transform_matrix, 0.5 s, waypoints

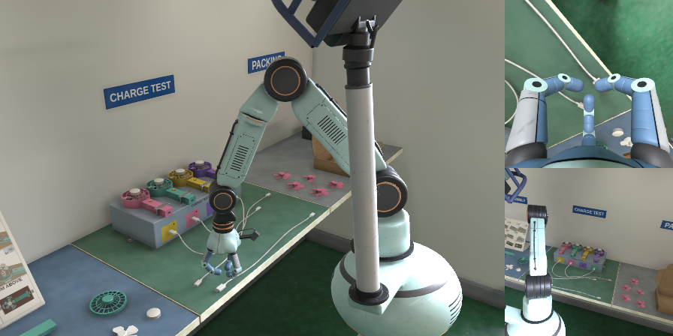R 316 227 35, 0 1 -100, -31 95 1, 19, tips 0 -17 133, 15 9 133, -15 9 133. Base. Camera -369 1011 796, 55 -74 -38, -80 -59 -1
matrix: -0.950 -0.314 -0.004 0.316 -0.314 0.950 0.006 0.227 0.001 0.007 -1.000 0.035; gripper: 0.019; thumb: 0.000 -0.017 0.133; index: 0.015 0.009 0.133; middle: -0.015 0.009 0.133
base: 0.000 0.000 0.000

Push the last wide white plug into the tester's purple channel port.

matrix: -0.950 -0.313 -0.001 0.315 -0.313 0.950 0.007 0.226 -0.001 0.007 -1.000 0.002; index: 0.016 0.009 0.133; middle: -0.015 0.009 0.132
